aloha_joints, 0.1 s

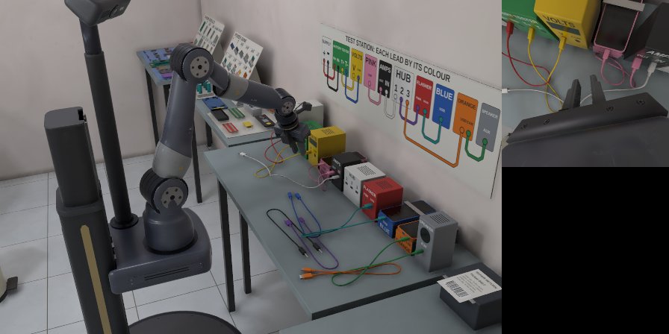R joints -13 25 91 12 41 -28, 545 147 908, 36 23 -90, 55 -84 1, 21. Torso joints 385. Base. Camera -89 -1303 1638, 27 85 -45, 95 -32 -4
[-0.233, 0.430, 1.591, 0.215, 0.708, -0.485, 0.19, 0.385, 0.000, 0.000, 0.000]

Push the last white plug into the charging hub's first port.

[-0.274, 0.439, 1.579, 0.325, 0.763, -0.739, 0.19, 0.385, 0.000, 0.000, 0.000]
